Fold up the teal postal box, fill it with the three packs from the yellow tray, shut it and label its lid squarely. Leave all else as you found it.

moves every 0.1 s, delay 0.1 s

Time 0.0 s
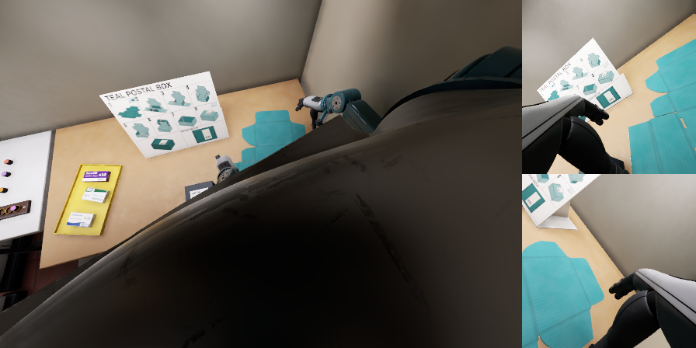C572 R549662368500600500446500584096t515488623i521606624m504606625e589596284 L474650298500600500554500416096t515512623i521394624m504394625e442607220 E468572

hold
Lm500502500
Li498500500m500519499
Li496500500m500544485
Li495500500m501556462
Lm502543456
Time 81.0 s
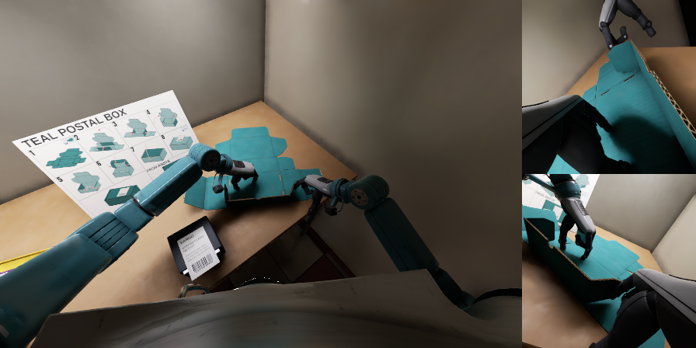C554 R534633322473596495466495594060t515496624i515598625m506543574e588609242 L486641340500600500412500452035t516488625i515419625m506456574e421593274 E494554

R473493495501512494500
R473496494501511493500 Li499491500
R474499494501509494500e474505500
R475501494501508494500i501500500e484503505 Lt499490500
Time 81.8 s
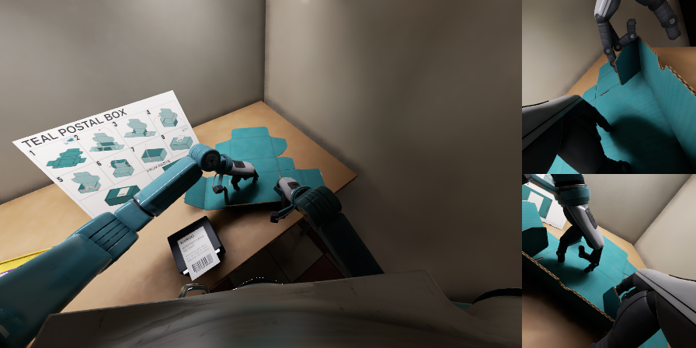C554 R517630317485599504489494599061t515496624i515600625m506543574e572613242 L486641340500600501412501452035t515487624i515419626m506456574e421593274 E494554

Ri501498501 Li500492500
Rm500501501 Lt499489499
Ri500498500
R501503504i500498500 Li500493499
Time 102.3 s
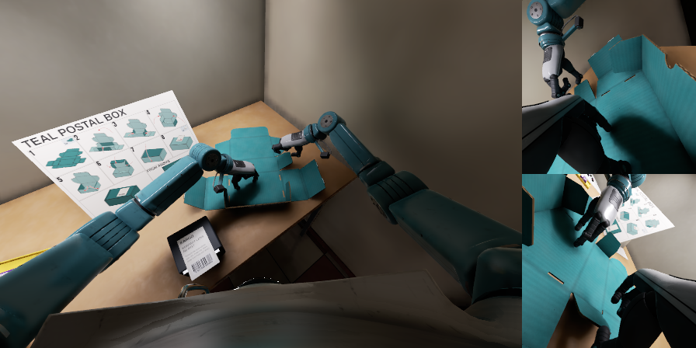C554 R526635372491598519402488513024t516520605i516576607m507543574e575585297 L486641341500600501412501452034t516487624i515420625m506456574e421593274 E494554

R495503501t502499500
R490500500 Lt501497501
R485497499499501501500t501499500
R479495498t501499500
R475495497
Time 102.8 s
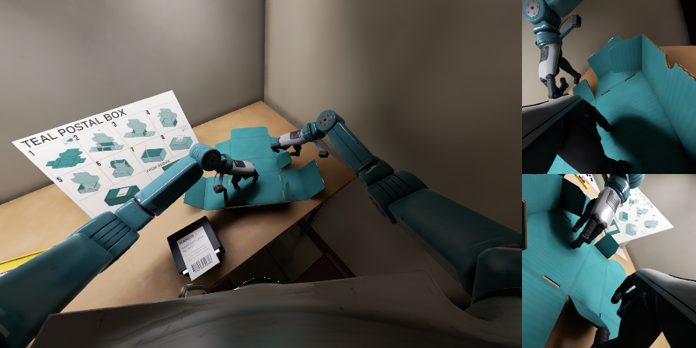C554 R523632372491598519402488514026t516518606i516576607m507543574e574585297 L486641341500600501412500452034t516487625i515419625m506456574e421593275 E494554

R472498497
R472503497 Li500496501
R473510498t501498500
R475516498499500500500
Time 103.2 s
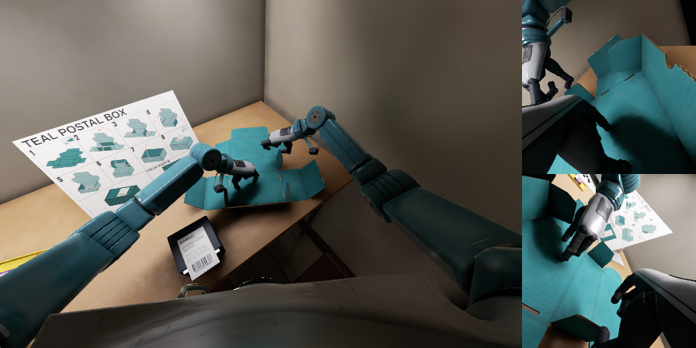C554 R510629371490598519402488514024t517520605i516576607m507543574e569585298 L486641341500600501412500452034t516486625i515419626m506456574e421593275 E494554

R478521498t501496501
R482525499 Lt501498500i500497500
R481520499t500497501
R482520499
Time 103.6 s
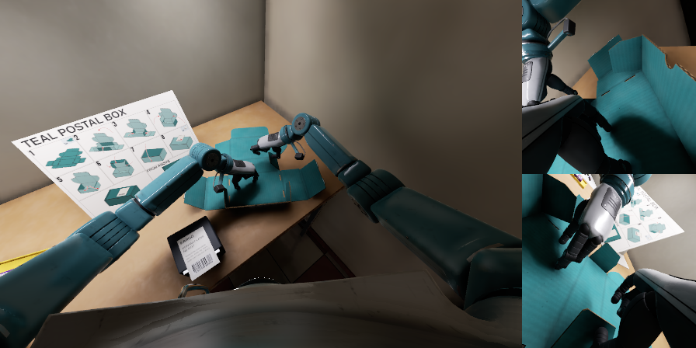C554 R503636369491598518402488514028t517517607i516576607m507543574e562586297 L486640340500600501412501452034t516487625i515420626m506456574e421593274 E494554

R486519500
R491516501
R496510501t499501499 Lt500498500
R499503502
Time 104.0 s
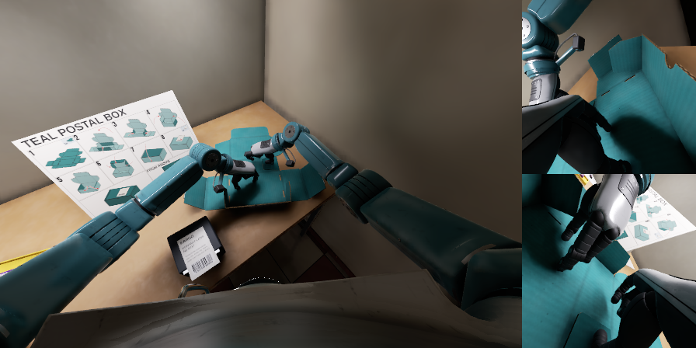C554 R498642369491598518402488514029t517515607i516576607m507543574e557586297 L486641341500600501412501452034t516487624i515420626m506456574e421593274 E494554

R504496502t499502499
R510487503
R517482504
R523483504
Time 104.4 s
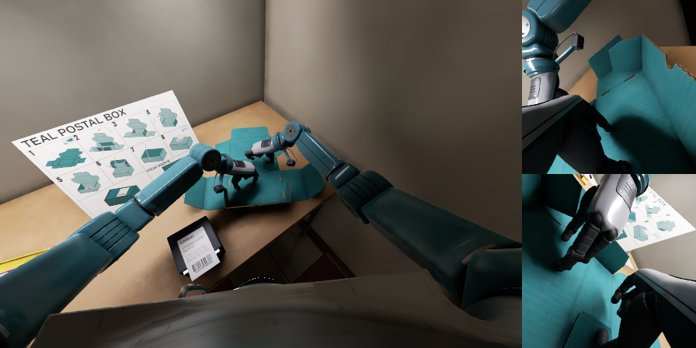C554 R500638369491598519402488514027t516517606i516576607m507543574e561586297 L487641340500600501412501452034t516487624i515420625m506456574e421593274 E494554

R524489504
R523495504
R519499504
R515501505500499499500
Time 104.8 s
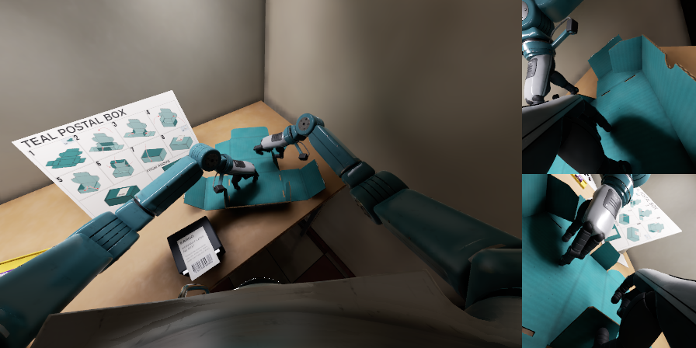C554 R510634370491598519402488514027t516518606i516576607m507543574e568586297 L486641341500600501412501452034t516487624i515420625m506456574e421593274 E494554

R511501505499495495500 Lt500497501
R509500506499492491500
R507500506499491489500
R506500506499492489500
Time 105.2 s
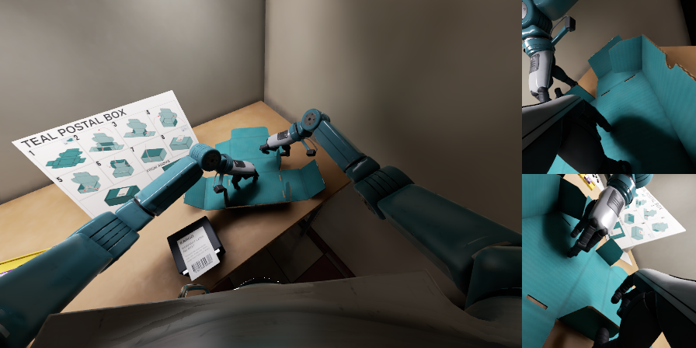C554 R515633372498598518400496506027t516518606i516576607m507543574e567581301 L486641340500600501412500452034t516487625i515420625m506456574e421593274 E494554

R503500504499495493500
hold
Li499497500
hold
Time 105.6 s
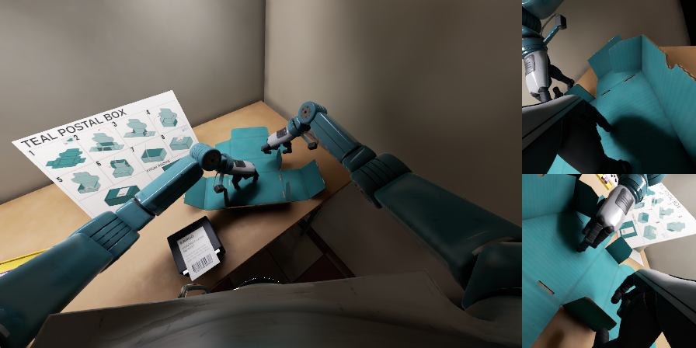C554 R517633372505598517400505500027t516518606i516576607m507543574e565578303 L486641340500600501412500452034t515487625i515420625m506456574e421593274 E494554

Rt501502500i500498500
Rt501505500i500495500 Li500497500
hold
Ri500495500
Rt500502500i500496500 Lt501497500
Ri500496500
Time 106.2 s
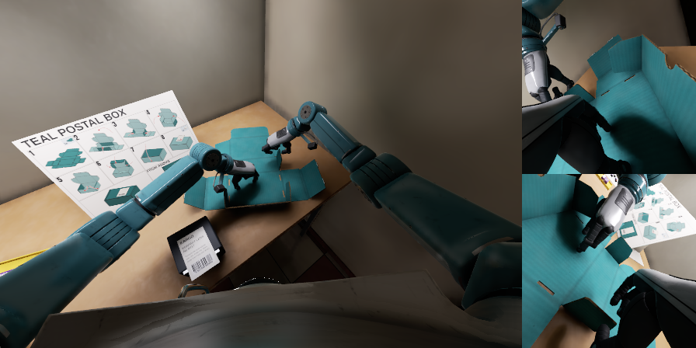C554 R516633372505598517400505500019t517523606i517570607m507543574e565578303 L486641340500600501412500452034t515487625i515419625m506456574e421592275 E494554

Rt500501500i500496500
Rt500503500i500496500
Rt501504500i501496500
Rt501504500i501495500
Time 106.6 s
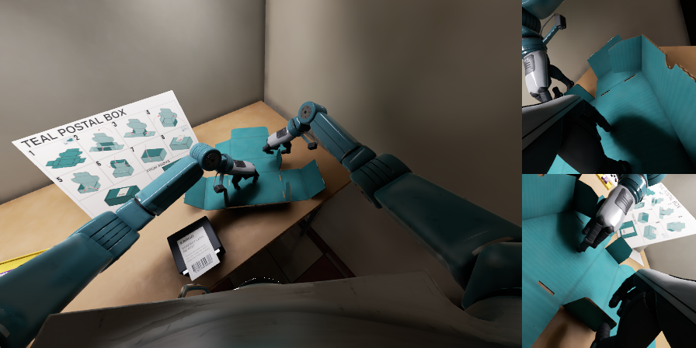C554 R517633372505598517400505500015t517525606i517566607m507543574e565579303 L486641340500600501412500452034t515487624i515419625m506456574e421593274 E494554

Rt501504500
Rt500503500i500496500 Li501498501
Rt500503500i500496501
Rt500503500i500496501
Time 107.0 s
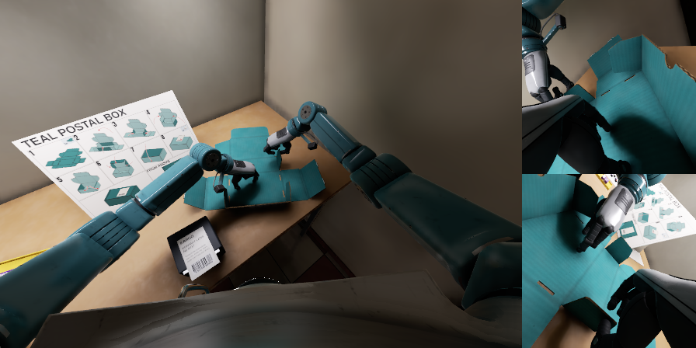C554 R517633372505598517400505500007t517530607i518560608m507543574e565579303 L486641341500600501412500452034t516487624i515420625m506456574e421593274 E494554

Rt500504500i500495500 Lt501497500
Rt500504500i501494500
Rt500504500i501494500
Rt500504500i501495500
